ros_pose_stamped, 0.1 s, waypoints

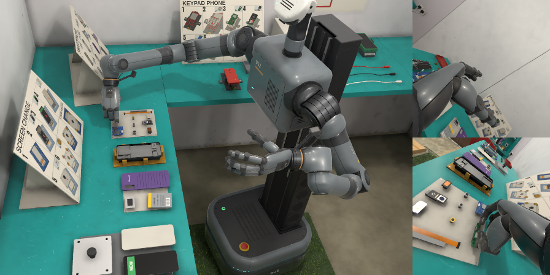R 607 -311 20, -2 -5 -100, 36 93 -5, 4, tips 17 32 108, 25 61 109, 6 44 75, -13 40 67. L 392 318 380, 60 -79 10, -80 -60 -1, 96, tips 17 13 122, 29 -106 123, 6 -107 125, -18 -107 121. Base. Camera 855 1019 1164, -33 -66 -68, -92 39 7
right_pose: {position: {x: 0.6074, y: -0.3108, z: 0.0203}, orientation: {x: -0.185, y: -0.982, z: 0.024, w: 0.005}}
right_gripper: {position: 0.0038}
right_thumb: {thumb_x: 0.0174, thumb_y: 0.0318, thumb_z: 0.1081}
right_index: {index_x: 0.0252, index_y: 0.0607, index_z: 0.1089}
right_middle: {middle_x: 0.0056, middle_y: 0.0436, middle_z: 0.0750}
right_ring: {ring_x: -0.0131, ring_y: 0.0404, ring_z: 0.0669}
left_pose: {position: {x: 0.3924, y: 0.3180, z: 0.3803}, orientation: {x: 0.601, y: -0.302, z: 0.664, w: 0.326}}
left_gripper: {position: 0.0960}
left_thumb: {thumb_x: 0.0168, thumb_y: 0.0126, thumb_z: 0.1220}
left_index: {index_x: 0.0291, index_y: -0.1059, index_z: 0.1235}
left_middle: {middle_x: 0.0056, middle_y: -0.1069, middle_z: 0.1246}
left_ring: {ring_x: -0.0180, ring_y: -0.1070, ring_z: 0.1210}
base: {forward: 0.0000, left: 0.0000, turn_left: 0.000}

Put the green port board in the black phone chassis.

right_pose: {position: {x: 0.6071, y: -0.3095, z: 0.0166}, orientation: {x: -0.185, y: -0.982, z: 0.023, w: 0.002}}
right_gripper: {position: 0.0046}
right_thumb: {thumb_x: 0.0174, thumb_y: 0.0317, thumb_z: 0.1081}
right_index: {index_x: 0.0252, index_y: 0.0600, index_z: 0.1089}
right_middle: {middle_x: 0.0056, middle_y: 0.0436, middle_z: 0.0743}
right_ring: {ring_x: -0.0132, ring_y: 0.0397, ring_z: 0.0666}
left_pose: {position: {x: 0.3925, y: 0.3180, z: 0.3803}, orientation: {x: 0.601, y: -0.302, z: 0.664, w: 0.326}}
base: {forward: -0.0001, left: 0.0000, turn_left: -0.001}
